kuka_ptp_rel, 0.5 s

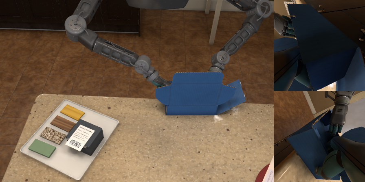R joints 69 26 -101 98 45 -28 -15, 497 68 39, 50 8 -86, -12 99 2, 7, tips 14 39 123, 23 62 124, 6 59 124, -10 44 55. L joints -8 63 -31 119 -11 -21 -14, 493 284 48, 83 30 -47, -28 95 12, 0, tips 10 -37 124, 24 -53 125, 7 -50 125, -10 -43 56. Torso joints 485. Base. Camera 1453 26 1150, -67 -7 -74, -8 100 -2

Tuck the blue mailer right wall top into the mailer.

R: PTP_REL {A1 -1.36, A2 -0.43, A3 -0.17, A4 -1.42, A5 -0.99, A6 0.96, A7 -0.18}
R: GRIP(0.3)
R: SET_thumb({thumb_x -1.4, thumb_y -5.8, thumb_z 2.8})
R: SET_index({index_x 0.0, index_y 3.6, index_z 1.1})
R: SET_middle({middle_x 0.3, middle_y 1.2, middle_z 0.8})
L: PTP_REL {A1 -0.15, A2 0.07, A3 0.08, A4 0.14, A5 -0.03, A6 -0.06, A7 0.06}
L: SET_thumb({thumb_x 1.0, thumb_y 0.5, thumb_z 0.3})
L: SET_middle({middle_x 0.2, middle_y -1.8, middle_z 0.9})
